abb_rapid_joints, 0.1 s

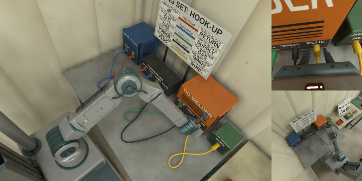R joints 8 49 -38 95 -87 -38 -96, 653 -320 921, 61 -7 -79, -12 -99 0, 46. Torso joints 529. Base. Camera 79 -389 1852, 41 41 -81, 75 -66 5
MoveAbsJ [7.6,49.3,-37.9,95.4,-87.5,-38.3,-95.8], vmax, fine, tool0;
g_MoveTo 45.7;
Set_torso [529.3];
Set_base [0.0,0.0,0.0];

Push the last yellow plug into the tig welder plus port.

MoveAbsJ [7.5,48.0,-38.4,96.3,-88.5,-38.9,-95.3], vmax, fine, tool0;
